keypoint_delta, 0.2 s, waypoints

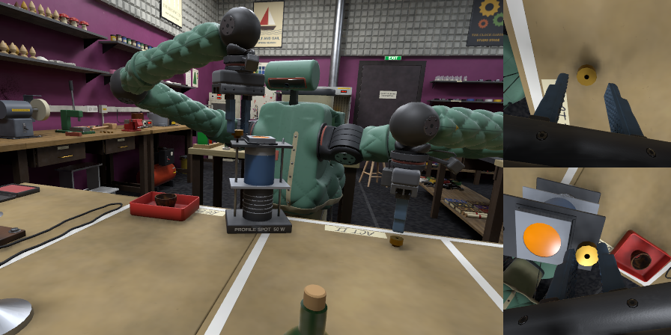R -30 44 688, 0 100 0, -84 1 -54, 24. L 326 226 606, 0 100 0, -48 0 -88, 44. Base. Camera 280, 1 19 98, 100 -4 0

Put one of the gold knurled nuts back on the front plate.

R500506500494500498504499504 L500500500 B500500500
